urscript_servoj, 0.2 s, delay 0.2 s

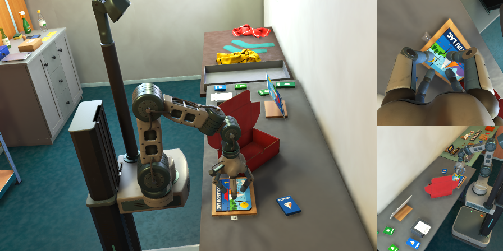R joints 88 -92 -3 130 0 52 -81, 341 -147 87, 1 0 -100, 9 100 0, 46, tips 0 -32 157, 33 0 157, 0 32 157, -33 0 157. Torso joints 577. Base. Camera 222 -1209 1022, -1 86 -52, 99 -5 -11
servoj([1.5379, -1.6070, -0.0474, 2.2670, -0.0010, 0.9122, -1.4067])
rq_move(183)
set_thumb([0.000, -0.032, 0.157])
set_index([0.033, 0.000, 0.157])
set_middle([0.000, 0.032, 0.157])
set_ring([-0.033, 0.000, 0.157])
set_torso([0.577])
set_base([0.000, 0.000, 0.0000])

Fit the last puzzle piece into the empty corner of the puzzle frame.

servoj([1.5541, -1.7240, -0.2420, 2.3181, -0.0048, 1.0609, -1.2964])
rq_move(182)
set_base([0.000, 0.000, -0.0004])
